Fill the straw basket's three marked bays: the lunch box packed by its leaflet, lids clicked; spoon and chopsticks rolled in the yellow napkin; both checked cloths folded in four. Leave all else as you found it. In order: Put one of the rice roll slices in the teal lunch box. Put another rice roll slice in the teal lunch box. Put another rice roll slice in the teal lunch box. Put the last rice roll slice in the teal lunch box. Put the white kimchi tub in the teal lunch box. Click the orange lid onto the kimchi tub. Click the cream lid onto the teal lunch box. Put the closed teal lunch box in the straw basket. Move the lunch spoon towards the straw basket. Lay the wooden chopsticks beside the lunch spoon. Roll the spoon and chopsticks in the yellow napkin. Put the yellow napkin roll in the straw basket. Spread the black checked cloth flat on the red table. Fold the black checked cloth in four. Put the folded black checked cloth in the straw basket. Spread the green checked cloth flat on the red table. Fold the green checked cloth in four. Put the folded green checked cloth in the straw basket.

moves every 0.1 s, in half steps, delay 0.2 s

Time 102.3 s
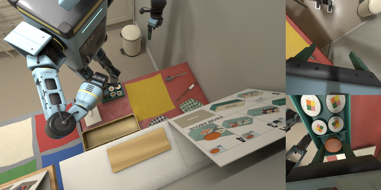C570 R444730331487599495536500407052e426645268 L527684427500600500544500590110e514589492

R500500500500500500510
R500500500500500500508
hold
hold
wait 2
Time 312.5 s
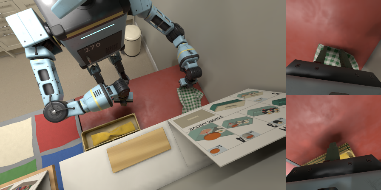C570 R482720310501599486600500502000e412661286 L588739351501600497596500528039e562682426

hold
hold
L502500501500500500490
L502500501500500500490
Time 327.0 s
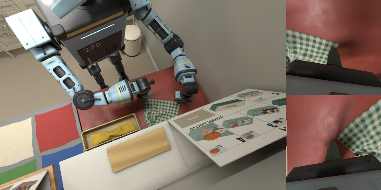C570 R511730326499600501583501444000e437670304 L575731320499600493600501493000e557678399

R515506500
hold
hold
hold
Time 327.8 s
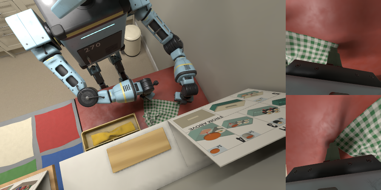C570 R515732327500600500580500440000e441670308 L576733320499600494600500492000e557678398

R504518495 L499514497
R502512501 L499510502
R497512501 L498512506500498500500
R490508505500496500500 L490506520500492500500
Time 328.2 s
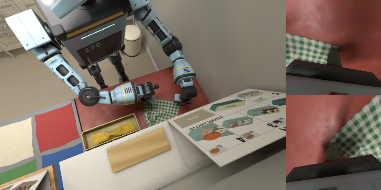C570 R516738323500600500580501440000e441671309 L576738319499600496600500491000e555679395

R481502513500490500500 L477504539502484501500
R476502518500488500500 L473504548504482501500
R476502518500488500500 L475504549504482501500
R474502515500486500500 L475504549501482503500e509512551
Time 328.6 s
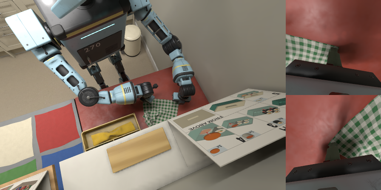C570 R514739324500600500582500443000e440672309 L573739324500600497600500497000e556681401

R474502515500486500500 L473504548501482503500e509510551
R476502518502488501500 L473504548504482501500
R476502518501488503500 L473504548504482501500
R474502515499486502500 L473504548502480501500
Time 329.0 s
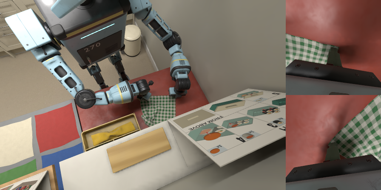C570 R509739328500600500588500452000e436673306 L568739334500600498599500511000e558684412

R476502518500486500500 L472504550501482503500
R475502526500490500500 L471504552501486503500
R475502532502494501500 L471504552502488501500
R475502534502494501500 L470504551502490501500
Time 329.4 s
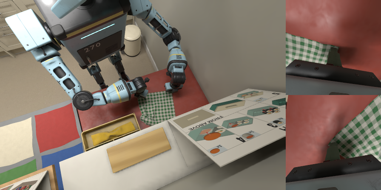C570 R504739332500600500592500461000e433674304 L562739344500600499597500525000e558687422

R475502534499494502500 L471504552501492503500
R474502536499496502500 L471504554501492503500
R474502536500496500500 L470504551502490501500
R473502533500494500500 L470504551502490501500
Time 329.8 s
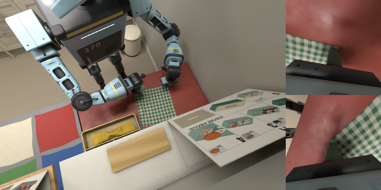C570 R499739339500600500594500465000e431676303 L556739355500600499595500532000e558688432

R473502533502494501500 L470504551502490501500
R474502536502494501500 L469504553501490503500
R477502533 L472504550499492502500
R485502521499498502500 L484504531
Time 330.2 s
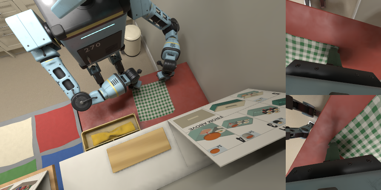C570 R493739346500600500595500469000e430677304 L550739366500600500592500539000e557687443

R493502508499498502500 L495504511502498501500
hold
hold
R501488496500506500500 L498490499500508500500
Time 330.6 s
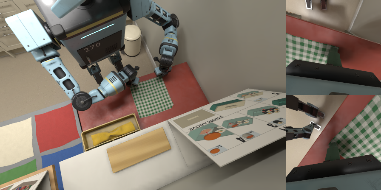C570 R490739351500600500596500471000e429678304 L546739372500600499590500543000e557685449

R502474492500512500510 L499476496500516500510
R504476489500516500507 L504478489500524500507
R505488485500516500505 L503488484500530500509
R506494481500516500500e492506500 L503494484500532500500
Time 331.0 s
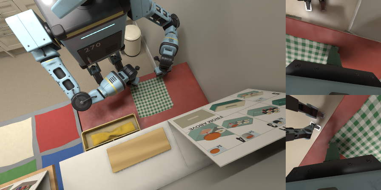C570 R491736350500600500594500467004e429677303 L546737372500600500593500537000e558684448

R506496481500518500507 L505494483500532500508
R505496483500518500500 L505494483500532500500
R505494483500518500504 L505494485500532500505
R507494483500518500500 L505494485500534500500
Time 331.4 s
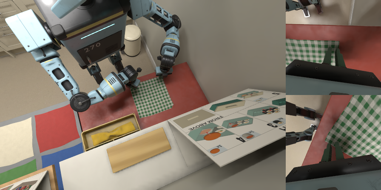C570 R492734347500600500589500455013e428678303 L547735368500600500599500514013e560683445

R507494483500516500505 L505494485500532500504
R505494483500516500500 L505494485498532499500
R505494483500518500504 L505494485498532499504
R507494483500518500500 L505494485501532498500
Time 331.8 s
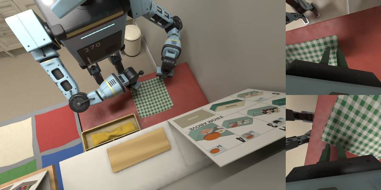C570 R493733343500600500582500443022e427678302 L548733365499600500599501489022e561682441

R507494483500518500504 L503494482501532498504
R506494481500518500500 L503494482500532500500
R506496481500516500500 L505494483500532500500
R508500481500516500500 L505498483500530500500
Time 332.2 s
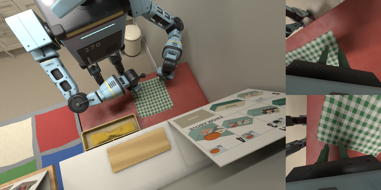C570 R494731339500600500574500432030e427677302 L549732361500600500594500465029e562681437

R508502481500518500504 L508502480500530500504
R508502481500518500500 L509502478500530500500
R506502481500516500500 L506502479498530499500
R506504481500516500500 L507502477498530499500
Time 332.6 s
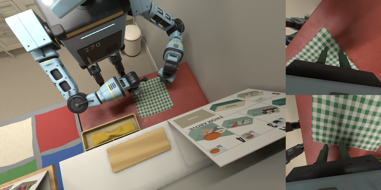C570 R496731335500600501564500423034e426677301 L550731357499600500582501443033e563680433

R508504481500518500504 L508504480500532500504
R508502481500518500500 L509502478501532498500
R508502481500518500500 L507502477501530498500
R508504480500516500500 L506504479500530500500
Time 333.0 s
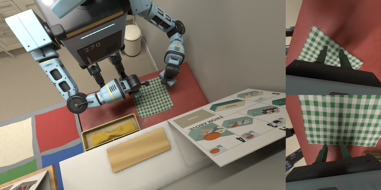C570 R497732331500600501553501415038e426677301 L552732352499600500566501425037e564680428

R508504481500516500504 L508504480498530499504
R508502481500518500500 L509502478498530499500
R507502483500516500500 L506502479500528500500
R505504489500510500500 L504504487500518500500
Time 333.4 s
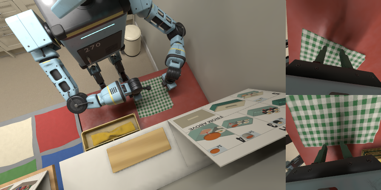C570 R499732326500600501542501409042e426678301 L554732347500600500547500412041e564679424

R501506496 L501506496
R500506500 L500506500
R500508500 L500506500
hold
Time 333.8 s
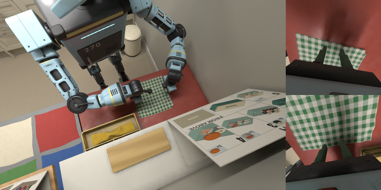C570 R500733324500600501534501406042e426678302 L555733344500600501534501406041e564679421

L500502500
hold
hold
R499512497 L501514498
R499524497500502500500 L503526497500502500500
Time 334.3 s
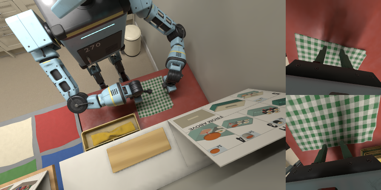C570 R500734324500600501534501406042e426678302 L555734344500600500534501406041e563679421

R498522499 L503524499
R500512500 L502512501
R500510500 L500510500
R500510500 L500510500
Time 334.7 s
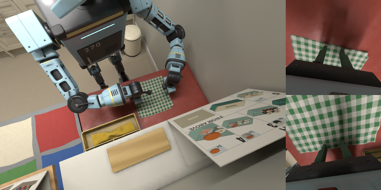C570 R500738324500600501534501406042e426679303 L555738344499600501534501406041e563680421

hold
R500504500
R500504500500500500493 L500506500500500500494
hold
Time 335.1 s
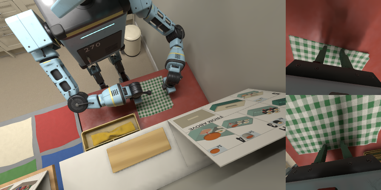C570 R500739324500600501534500406042e426680303 L555739344500600500534501406042e562681421

hold
hold
R500504500500500500494 L500506500500500500493
hold
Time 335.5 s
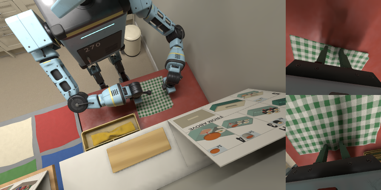C570 R500739324501600500534500406035e426680303 L555739344500600501534501406036e562681420

hold
hold
R500504500502500501494 L500506500500500500494
hold
hold
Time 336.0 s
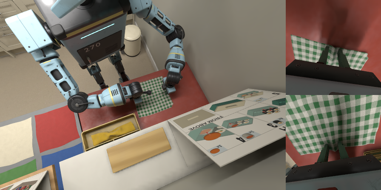C570 R500739324501600500534500406024e426680303 L555739344500600501533501406024e562681420

hold
R500504500499500502494 L500506500499500502494
hold
hold
hold
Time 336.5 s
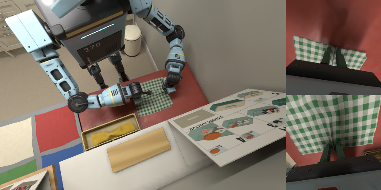C570 R500739324500600500534500406018e426680303 L555739344500600501533501406018e562681420

R500504500500500500495 L500506500500500500495
hold
hold
hold
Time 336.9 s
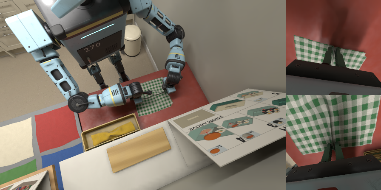C570 R500739324500600500533500406013e426680303 L555739344500600501533501406013e562681420

R500504500500500500494 L500506500500500500493
R500504500500500500494 L500506500500500500493
R500504500502500501495
hold
hold
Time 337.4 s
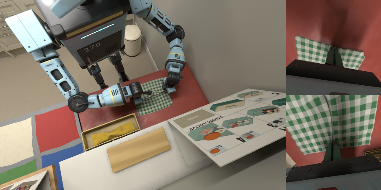C570 R500739323500600500533500406004e426680303 L555739344500600501533501406003e562681420

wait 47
R499490497500498500500 L502492501500498500500
R499474496500496500500 L503476499500496500500
R500464494500496500500 L503464497500496500495
R500464494500496500500 L501464496500496500500
